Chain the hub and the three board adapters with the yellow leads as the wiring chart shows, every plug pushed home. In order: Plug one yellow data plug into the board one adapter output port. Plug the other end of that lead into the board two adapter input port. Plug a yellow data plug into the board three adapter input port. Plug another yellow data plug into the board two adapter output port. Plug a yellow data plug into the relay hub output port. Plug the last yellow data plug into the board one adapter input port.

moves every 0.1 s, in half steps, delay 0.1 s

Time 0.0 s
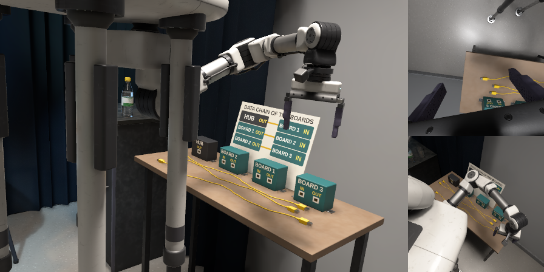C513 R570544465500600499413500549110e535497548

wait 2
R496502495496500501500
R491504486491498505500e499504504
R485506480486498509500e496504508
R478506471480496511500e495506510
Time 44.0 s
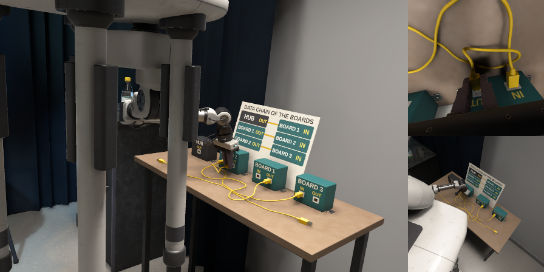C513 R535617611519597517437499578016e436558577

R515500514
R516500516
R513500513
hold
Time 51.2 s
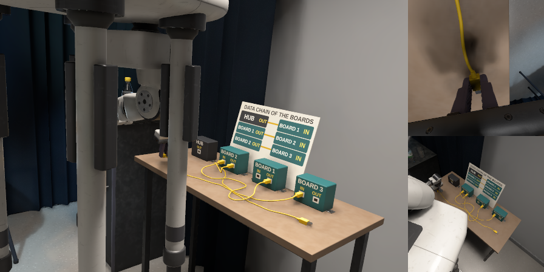C513 R461616635484596521418499443016e408561557

R516476510500538500500e496476506
R519478513500538500500e499476509
R521482514500536500500e503482510
R526488515500536500500e506486511
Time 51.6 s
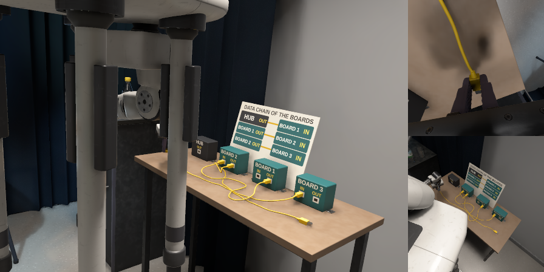C513 R465611638491596525405499468016e407556558

R528494516500536500500
R526498517500536500500
R526500517502538499500
R526502517502538499500
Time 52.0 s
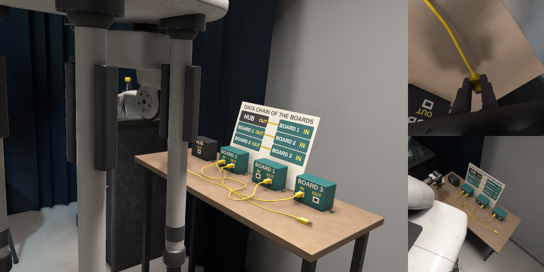C513 R471610641498597526400499496016e409555560

R526504517500536500500
R526504517500536500500
R528506516500536500500e513494513
R526506517500536500500e513492513
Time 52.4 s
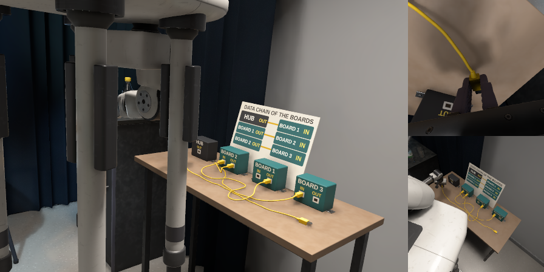C513 R477611645505597525403499524016e412554563

R526506515500538500500
R526508515500538500500
R526508515500536500500
R526508517500536500500
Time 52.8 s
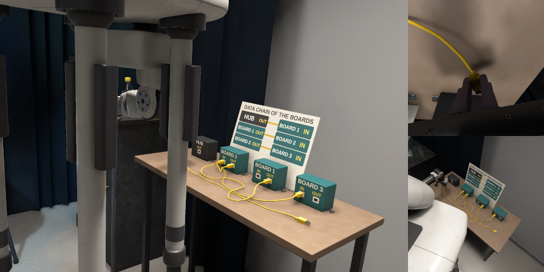C513 R483613648512597522414499550016e416554566

R525510517502536499500
R526510515502536499500
R526510515500534500500e525496519
R530512520500528500500
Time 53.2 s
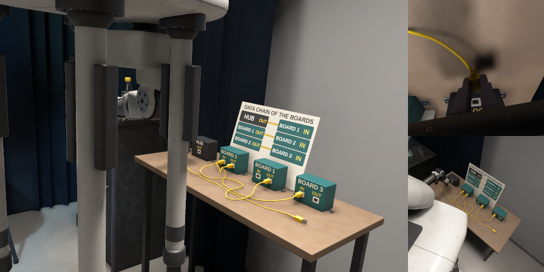C513 R489615651518597518430500572016e421555570

R530514522500520500500
R519510513501510502500
hold
R500498500
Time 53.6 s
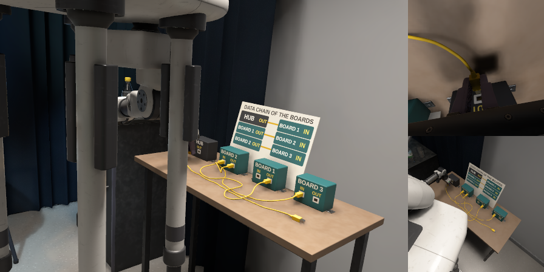C513 R493617654519597517437499578016e426555573

hold
hold
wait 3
R505502503499500498500
R510502505
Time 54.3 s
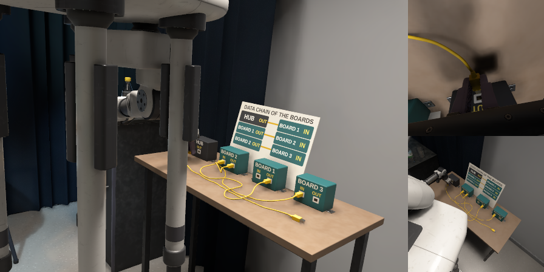C513 R493617654519597517437499578016e426555573

R513500506
R513500506
R511500507
R509500508
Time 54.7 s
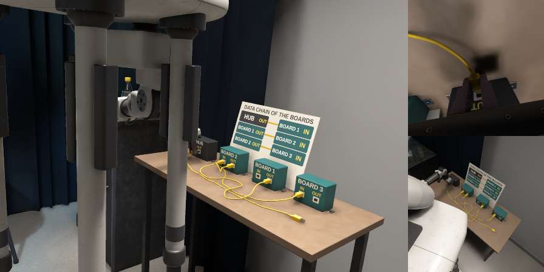C513 R496617656520597516437500578016e429555574

R509500508
R509498510
R512498511
R514500512
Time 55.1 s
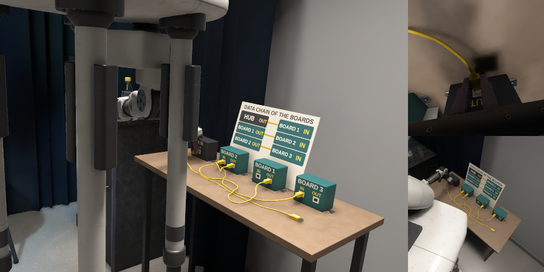C513 R497617657520597516437500578016e432555576

R515500514
R517500513
R515500514
hold
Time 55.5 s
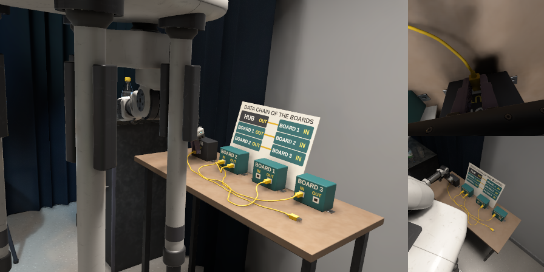C513 R499617659519597515437500578016e434555577

hold
hold
R503500503
R497500499
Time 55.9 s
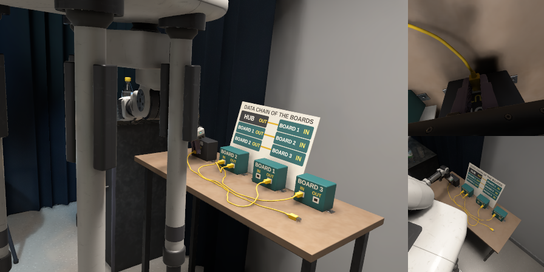C513 R499617659519597516437500578016e434555577

hold
R497500499500500500500
hold
hold
R497500499500500500515
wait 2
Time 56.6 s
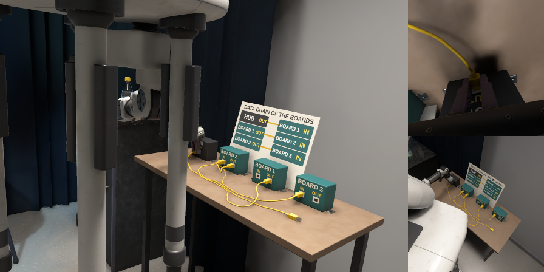C513 R499617659520597517437500578016e433555576

hold
R499498498
hold
R500500500
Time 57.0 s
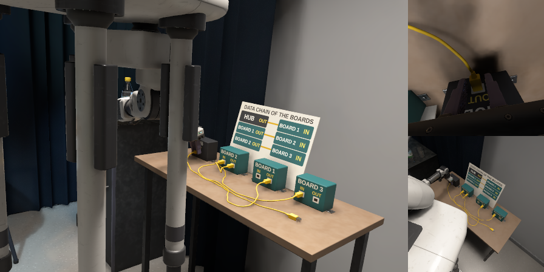C513 R499617658520597516437500578031e432555576

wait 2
R486474482e475482494
R474450460500502500500
R486454433500508500500
R512478410500514500500
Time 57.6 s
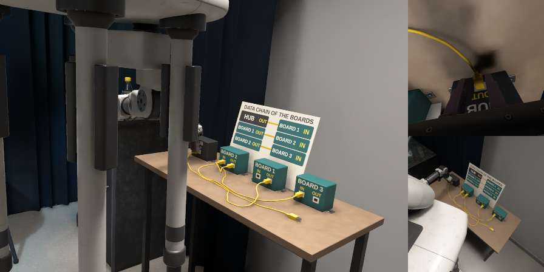C513 R495610652520597517438499579031e424552572

R536496400498522501500e465504476
R551504399498528501500e480504485
R560504400498532501500e491506492
R564502401500532500500e499510496
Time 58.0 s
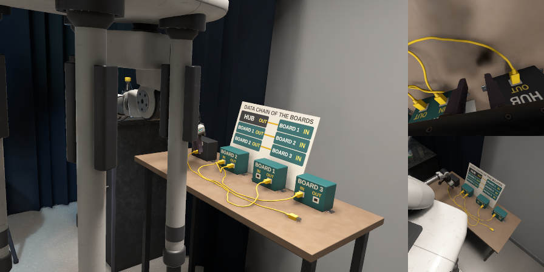C513 R504609631522597513453499588031e418553568

R564502401498532501500e505504503
R565502403497532499500e511502507
R563502403499532498500
R562502402500532500500
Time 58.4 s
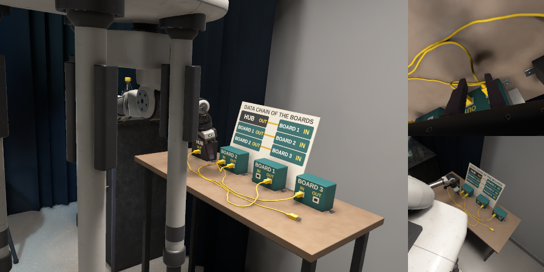C513 R518610610525597507475499597031e420555569

R563502403498532501500
R563502403498532501500e537504522
R561502404500532500500e539500523
R561502404500530500500e546502525
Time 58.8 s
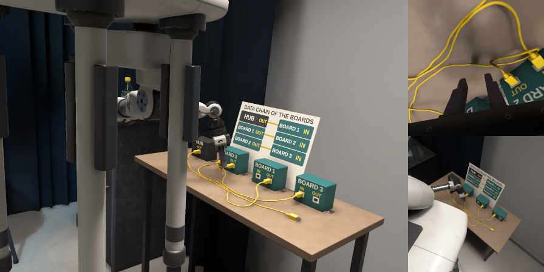C513 R531610589525597501499499600031e428556574

R561500404497530499500e552506525
R561500404498532501500
R561502404500532500500
R561502404500532500500
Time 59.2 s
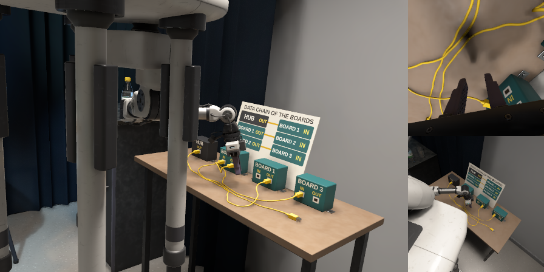C513 R544610568524597495523500597031e442557579

R561502404500532500500e585504522
R561502404499530498500e590502519
R561502404499530498500
R561500404500532500500
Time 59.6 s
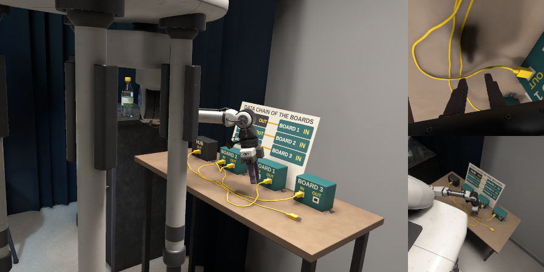C513 R558611547523597489545499590031e461558584

R561500404500532500500
R559502405498530501500
R559502405500526500500e608500488
R560500407499522498500e607498480
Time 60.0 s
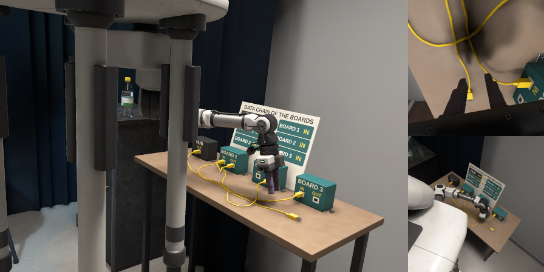C513 R571611526519597484564500577031e486559582

R553500419499516498500e591500476
R542500436
R524500463500502500500
hold
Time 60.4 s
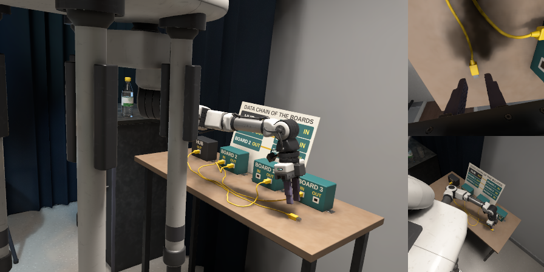C513 R581611509518597483571500570031e502559578

hold
hold
R497522503499502498500
R496542506
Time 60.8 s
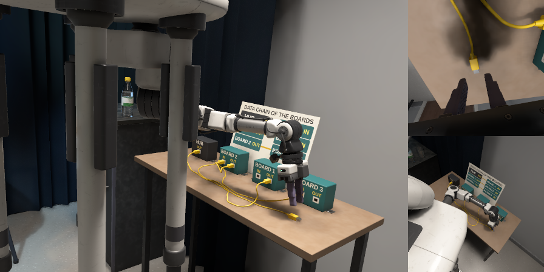C513 R581611509518597483572499570031e501560578

R496550506498502501500
R497548503500502500500
R498538501
R498524501
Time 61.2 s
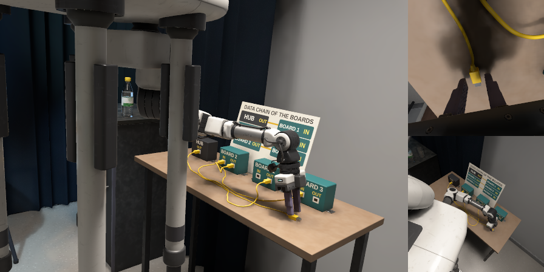C513 R581622510518597482573500569031e499565577

R498512501
R500504500
hold
R500502500500500500469
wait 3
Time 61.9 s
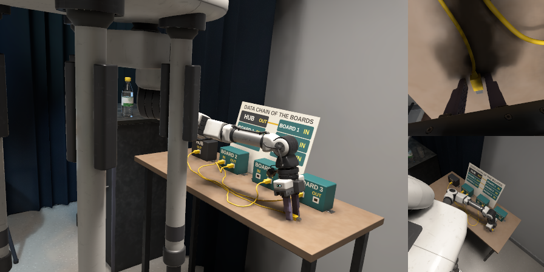C513 R580624510518597482573500569031e498566576

hold
hold
hold
hold
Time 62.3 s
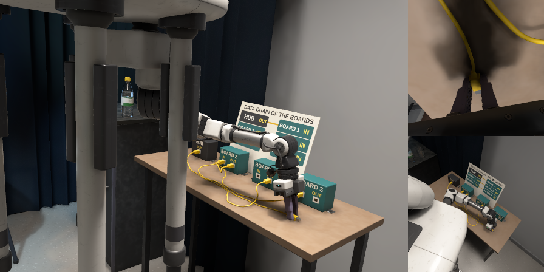C513 R580624510518597482573500569016e498566576

hold
R492474515500496500500e489480512
R482448529500490500500
R474440536500480500500
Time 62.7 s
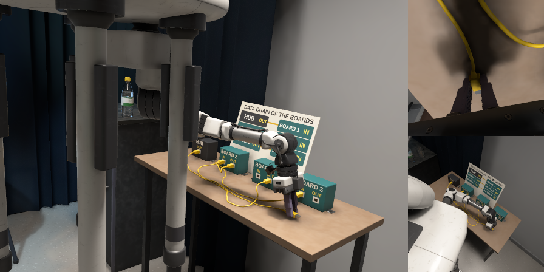C513 R579619513519597482570499571016e495563579

R469450542500468500500
R469466546500464500500
R466478549498462501500
R464488552499462503500e441496511
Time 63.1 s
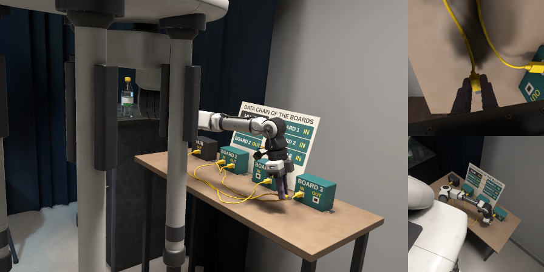C513 R572610523523597487549500587016e484561582

R462496552501464502500e442494509
R462500552500464500500
R463502554500462500500
R463502554500462500500
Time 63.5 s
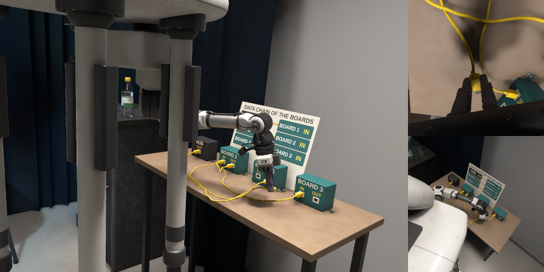C513 R563610534526597494523500597016e470561583

R462502552501464502500
R462502552501464502500
R461502555500462500500
R461502555500462500500e442500492
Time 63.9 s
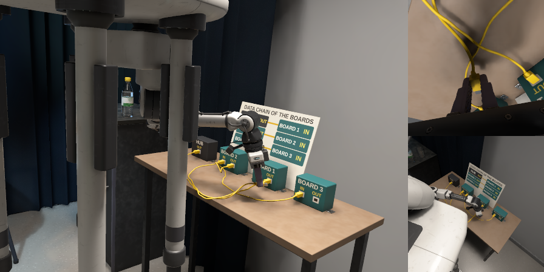C513 R555610546526597501495500600016e457563581

R463502554500464500500e449494492
R465502554500464500500e452500488
R468504557501462502500
R480508559501462502500
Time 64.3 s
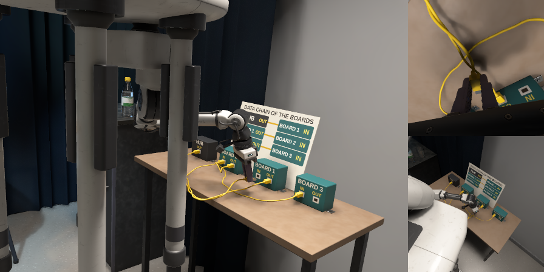C513 R547611558524597509467500594016e446563579

R492512564500464500500
R509518565500464500500
R524520561500464500500
R535522554502474499500e534506508
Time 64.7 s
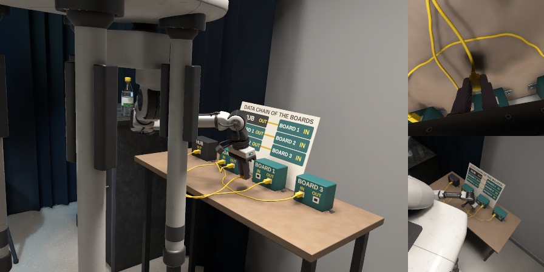C513 R549614572521597514442500582016e447566578

R534520546502486499500
R521512527
hold
R500500500500500500500
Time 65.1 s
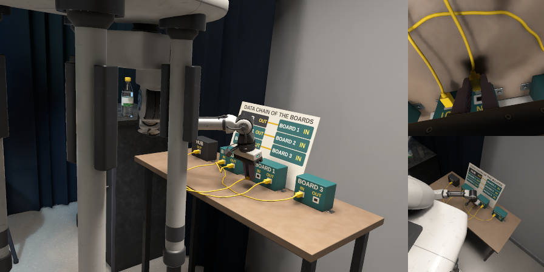C513 R554617578520597516437500578016e452566579

R500500500
hold
hold
R505498503
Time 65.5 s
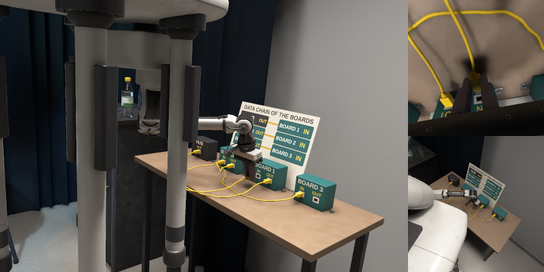C513 R554617578520597516437500578016e452566579

R510498505
R513498506
R513500506
R511500507
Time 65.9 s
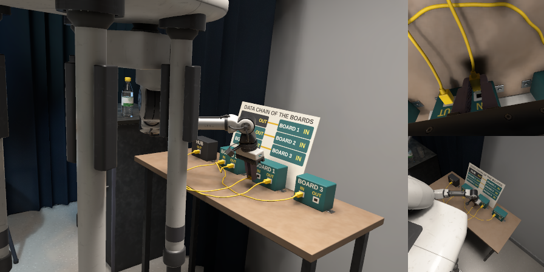C513 R556617580520597516437500578016e454566580

R509500508
R509500508
R511500507502500499500
R511500509
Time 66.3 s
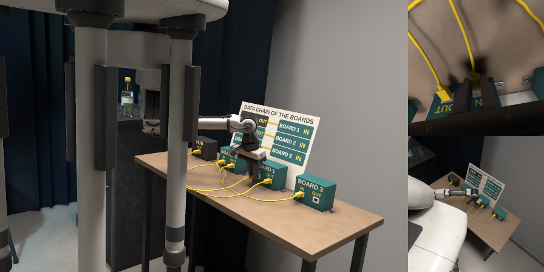C513 R558617581519597517437499578016e456566580

R514500512
R515500514
R518500515
hold
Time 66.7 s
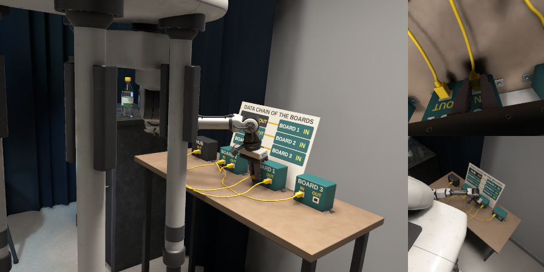C513 R560617582519597516437499578016e459566581

hold
R503500503
R497500499
R497500497
